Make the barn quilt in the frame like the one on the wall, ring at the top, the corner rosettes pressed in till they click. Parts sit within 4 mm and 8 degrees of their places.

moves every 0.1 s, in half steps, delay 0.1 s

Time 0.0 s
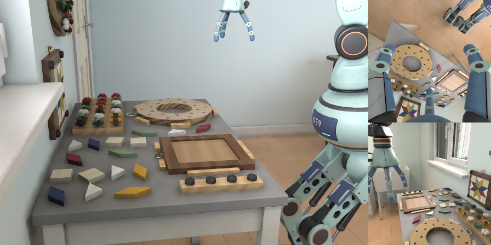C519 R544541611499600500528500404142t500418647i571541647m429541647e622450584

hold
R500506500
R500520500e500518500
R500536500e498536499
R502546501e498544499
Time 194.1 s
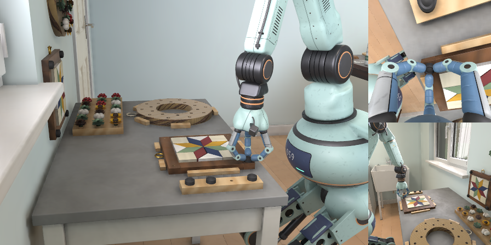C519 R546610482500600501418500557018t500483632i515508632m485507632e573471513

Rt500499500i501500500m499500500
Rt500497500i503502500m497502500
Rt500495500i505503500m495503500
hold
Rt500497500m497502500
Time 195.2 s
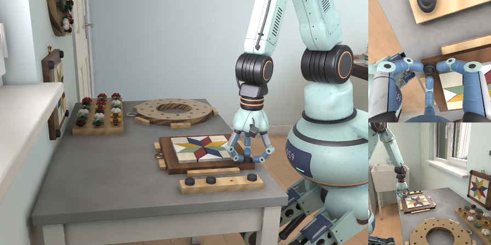C519 R546611482500600500418500557030t500477632i520512632m480511632e572471513

R498468487500504500500
R498460469500510500500
R497466439500512500500
R494480415500510500500
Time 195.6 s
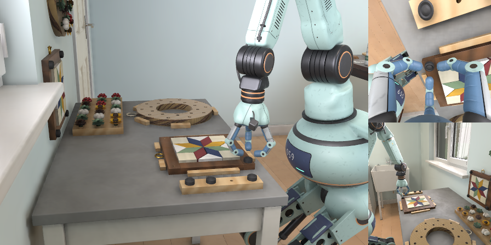C519 R545603478500600500420499561033t500475632i521513632m478512632e576469515

R494498407500510500500
R494512415498512499500
R498522442498512499500
R498528469499510502500
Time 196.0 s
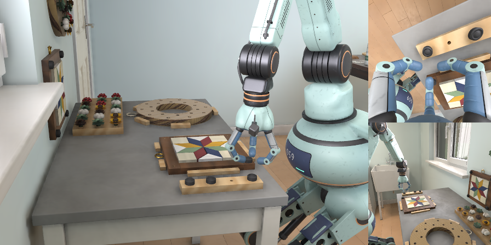C519 R544604459500600501426500567034t500475632i521513632m478512632e573474504

R498518487499506502500
hold
R500500500
hold
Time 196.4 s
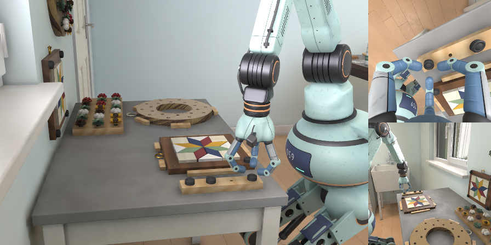C519 R544607456500600500428500570034t500475632i521513632m478512632e572476502

R500502500
R501508498
R501512498
R501518498
R500522500
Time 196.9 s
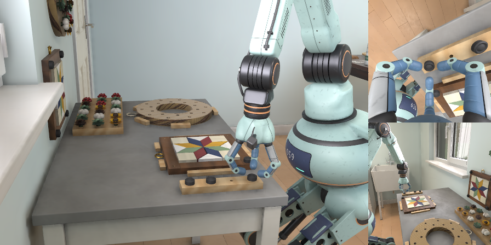C519 R544608456500600500428500570034t500475632i521513632m478512632e571476501

R500514500
hold
hold
Rt500512500i490494500m510494500
hold
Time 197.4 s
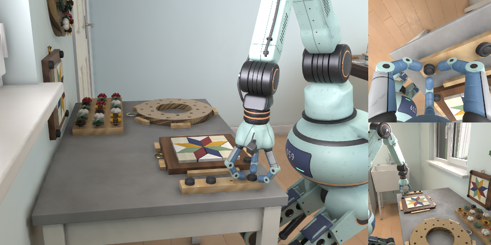C519 R544611456500600500428500570034t500475632i521513632m478512632e570478500

Rt500502500i497498500m503499500
Rt500500499i498499498m502499498
Rt500502497i496498495m504498495
Rt500503498i496498496
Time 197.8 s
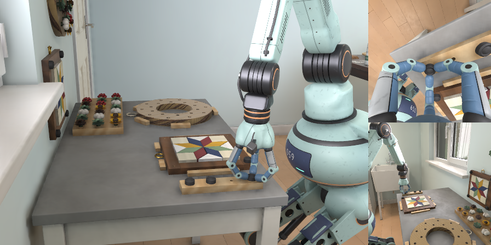C519 R544611456500600500428500570021t500482632i516509632m484509632e570478500

Ri497498498m503498498
Rt500502499i497498499m503498499
R500502500t500503499m504498499
hold
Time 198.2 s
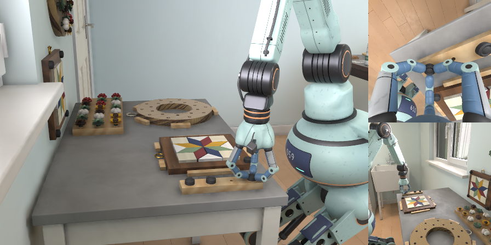C519 R544611456500600500428500570019t500483631i515509631m484509631e570478500

hold
R500490500
R500476503
R500466518500504500500
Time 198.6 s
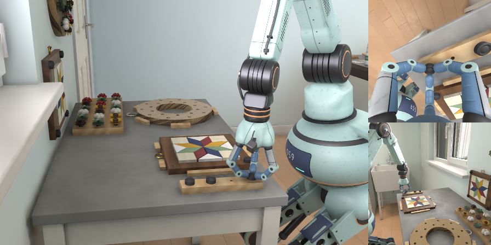C519 R544608456500600500428500570018t500483632i515509631m485509632e571476501

R497462537500510500500
R492468567500512500500
R491476593500512500500
R490486603501512498500
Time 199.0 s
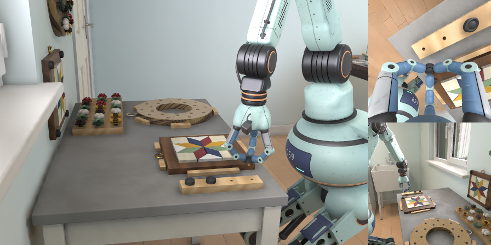C519 R543601470500600500434500575018t500483632i515509631m485509632e575470513

R491494604501512498500
R490498606500512500500
R490498606502512501500
R489500607503512500500
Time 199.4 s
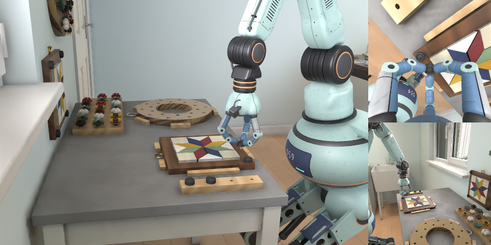C519 R541601490500600499440501580018t500483632i515509631m485509632e578467521

R490500606503512500500
R490502606502512501500
R490502606500512500500
R490504600501512498500
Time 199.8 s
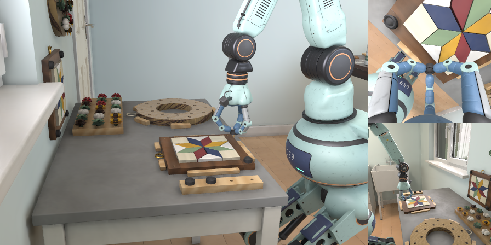C519 R538601516500600499449501586018t500483632i515509631m485509632e582464529

R489506589503510500500
R492510567503510500500
R495512549502512501500
R497508524
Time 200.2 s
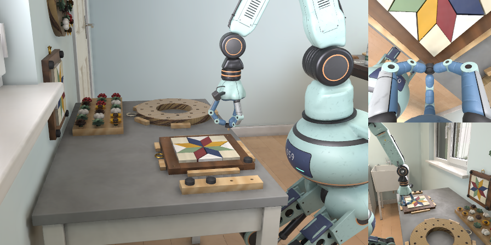C519 R537603532500600499457501590018t500483632i515509631m485509632e580465532

hold
R500500500
hold
R499502502
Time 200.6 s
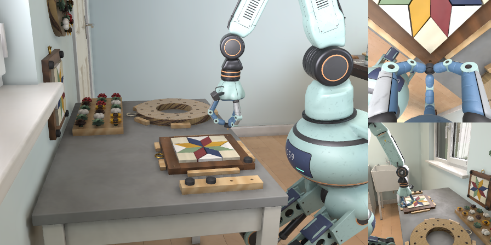C519 R537603533500600500457500590018t500483632i515509631m485509632e580465532

R500514503
R500524503
R500524503
R502518501
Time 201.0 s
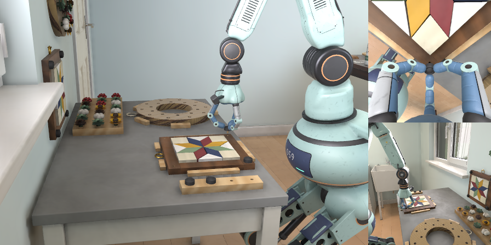C519 R537607533500600500457500590018t500483632i515509631m485509632e576467532

R500514500
R500512500m503497497
R500510500
R500508500
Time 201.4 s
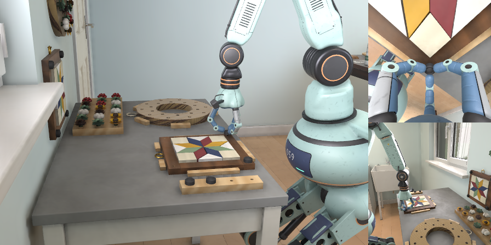C519 R537610533500600500457500590018t500483632i515509631m485509632e573468532

hold
R500502500
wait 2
R500504500t500507496i492496495m508494495
R500508500t500512492i485493490m514491489
